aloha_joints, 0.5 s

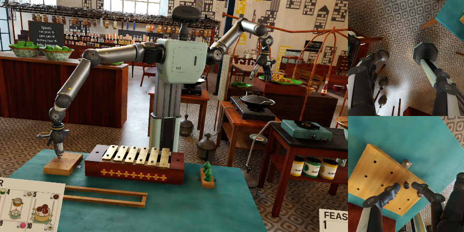R joints 66 84 -127 59 -37 22 -119, 212 -771 861, -8 -3 -100, -96 -27 9, 24, tips 0 -22 145, 23 102 129, 0 20 147, -23 103 129. L joints 20 134 -11 127 -73 40 -150, 314 462 1306, 0 0 -100, 0 -100 0, 126, tips 0 76 145, 23 -74 147, 0 -74 147, -23 -74 147. Torso joints 892. Base. Camera 1542 -759 1517, -85 43 -31, 42 90 9
[0.356, 2.335, -0.192, 2.212, -1.282, 0.705, -2.611, 1.00, 0.000, 0.076, 0.145, 0.023, -0.074, 0.147, 0.000, -0.074, 0.147, -0.023, -0.074, 0.147, 1.158, 1.469, -2.215, 1.023, -0.654, 0.383, -2.070, 0.19, 0.000, -0.022, 0.145, 0.023, 0.102, 0.129, 0.000, 0.020, 0.147, -0.023, 0.103, 0.129, 0.892, 0.000, 0.000, 0.000]

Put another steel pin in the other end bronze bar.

[0.357, 2.335, -0.192, 2.213, -1.283, 0.705, -2.612, 1.00, 0.000, 0.076, 0.145, 0.023, -0.074, 0.147, 0.000, -0.074, 0.147, -0.023, -0.074, 0.147, 1.155, 1.469, -2.214, 1.023, -0.651, 0.384, -2.068, 0.00, 0.000, -0.007, 0.140, 0.023, 0.098, 0.132, 0.000, -0.002, 0.139, -0.023, 0.098, 0.133, 0.892, 0.000, 0.000, 0.000]
